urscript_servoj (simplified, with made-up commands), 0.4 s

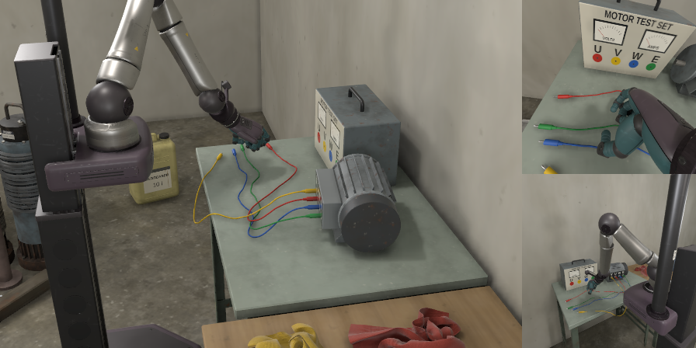R joints -60 48 -32 123 -17 -24 87, 460 239 80, 3 43 -90, 96 -26 -9, 23, tips 16 21 106, 17 73 108, 6 44 74, -10 40 66, -21 40 59. Torso joints 755. Base. Camera 140 -1697 1010, 16 87 -46, 98 -19 -2
servoj([-1.0401, 0.8436, -0.5668, 2.1467, -0.2919, -0.4251, 1.5117])
rq_move(194)
set_thumb([0.016, 0.021, 0.106])
set_index([0.017, 0.073, 0.108])
set_middle([0.006, 0.044, 0.074])
set_ring([-0.010, 0.040, 0.066])
set_little([-0.021, 0.040, 0.059])
set_torso([0.755])
set_base([0.000, 0.000, 0.0000])

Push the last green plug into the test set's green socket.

servoj([-1.2323, 1.0308, -0.5718, 1.9795, -0.1771, -0.4495, 1.4389])
rq_move(192)
set_thumb([0.016, 0.020, 0.106])
set_middle([0.006, 0.044, 0.073])
set_base([0.000, 0.000, 0.0003])
